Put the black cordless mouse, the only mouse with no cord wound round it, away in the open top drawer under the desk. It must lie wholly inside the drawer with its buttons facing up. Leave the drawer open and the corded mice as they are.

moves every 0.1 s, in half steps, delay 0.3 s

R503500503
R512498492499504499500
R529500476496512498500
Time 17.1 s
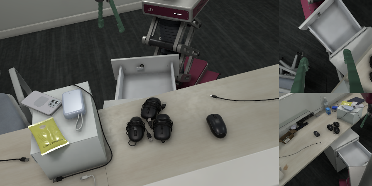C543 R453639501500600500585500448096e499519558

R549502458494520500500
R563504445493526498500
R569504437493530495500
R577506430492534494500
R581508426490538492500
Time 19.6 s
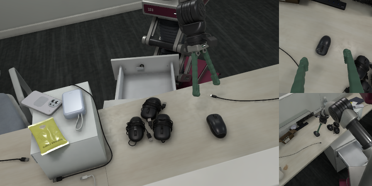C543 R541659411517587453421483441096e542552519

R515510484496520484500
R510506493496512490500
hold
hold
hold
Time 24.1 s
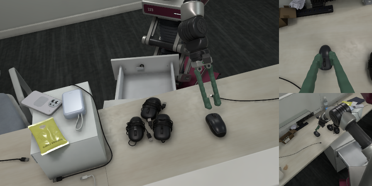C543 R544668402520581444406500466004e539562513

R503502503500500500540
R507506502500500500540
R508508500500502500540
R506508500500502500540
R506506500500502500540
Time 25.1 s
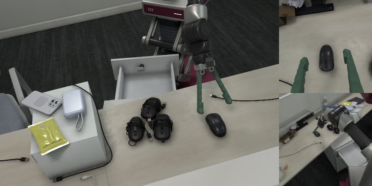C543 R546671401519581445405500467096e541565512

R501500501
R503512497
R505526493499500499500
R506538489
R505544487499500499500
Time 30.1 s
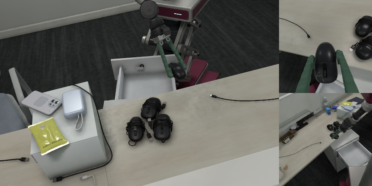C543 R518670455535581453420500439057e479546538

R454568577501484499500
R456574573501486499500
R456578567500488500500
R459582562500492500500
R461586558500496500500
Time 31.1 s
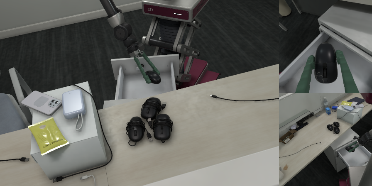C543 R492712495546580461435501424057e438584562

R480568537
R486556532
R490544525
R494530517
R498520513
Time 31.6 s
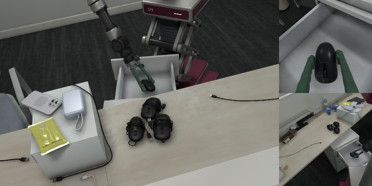C543 R486732504545580461435501424057e433601568

hold
hold
R503498503
hold
hold
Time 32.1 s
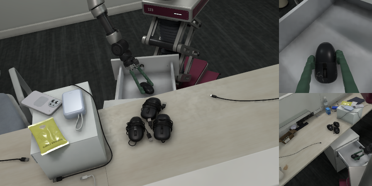C543 R484738507545581461435500424057e432608571

hold
hold
R504500502
hold
R503498503
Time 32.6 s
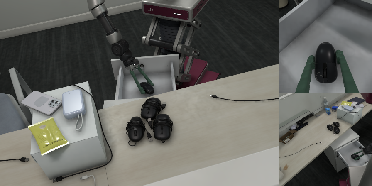C543 R484739507545581461435500424057e432608571

hold
hold
R503502503
R503506503
R501510504
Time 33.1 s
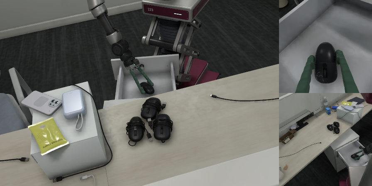C543 R485739507545581461435500424057e432609571

R501510504
R503510503
R503510503
R501496501
hold
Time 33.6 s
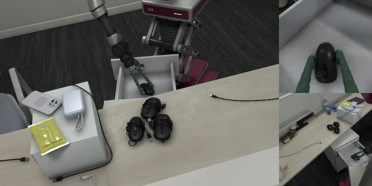C543 R484741507545580461435500424057e433610571

R504498502
hold
hold
hold
R503498503500500500528
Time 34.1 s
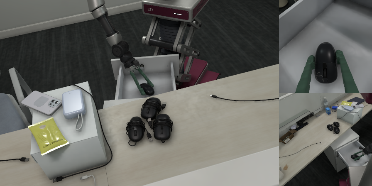C543 R484741507545581461435500424057e433610571

hold
hold
hold
R501494504
R498484507
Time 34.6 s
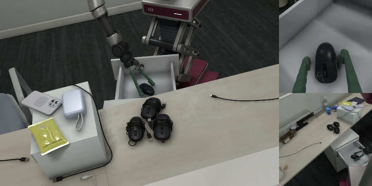C543 R484740507545581461435500424085e433610571

R495468510
R492452512
R488434516500500500511
R486416518
R485404516
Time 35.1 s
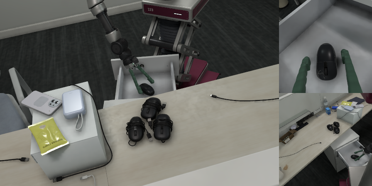C543 R483735508545581461435500424085e432607572

R484400518
R486404518
R489412515
R491422514
R494440511
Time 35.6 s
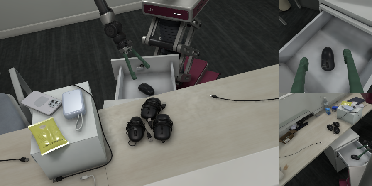C543 R478709513544581461434500424096e435576577

R495458507
R500480503
hold
hold
hold
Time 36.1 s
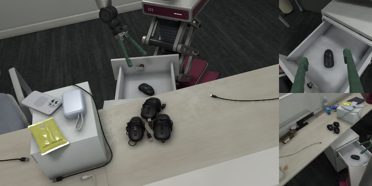C543 R476694515545581461435500424096e440561578

hold
hold
hold
hold
hold
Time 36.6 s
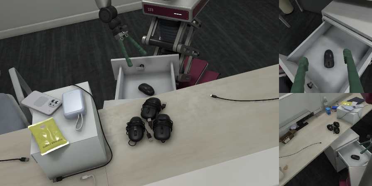C543 R476694514545581462435500424096e441560577

hold
hold
R503498503
hold
hold
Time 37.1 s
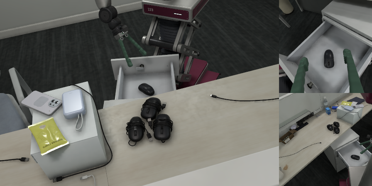C543 R476694514545581462435500424096e441560577

done
